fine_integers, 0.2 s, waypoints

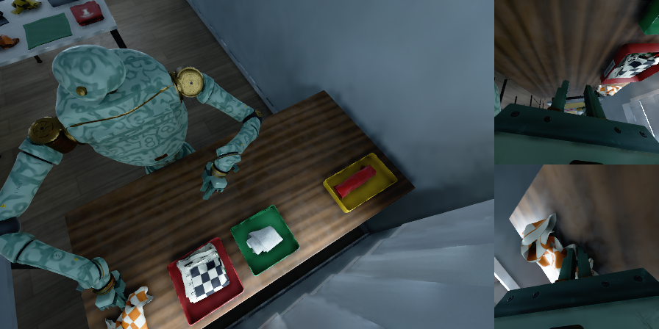R 624 -355 25, 51 -12 -85, -83 20 -53, 7. L 436 103 151, 11 -64 -76, 96 -12 24, 30. Base. Camera 757 117 1005, -37 21 -91, 50 87 0
62403,-35514,2505,-16953,21463,-6096,659,43635,10335,15057,19348,15586,-4483,2970,0,0,0

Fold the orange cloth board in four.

62401,-35555,2497,-17038,21401,-6023,180,43685,10292,15107,19348,15584,-4481,2970,3,9,4
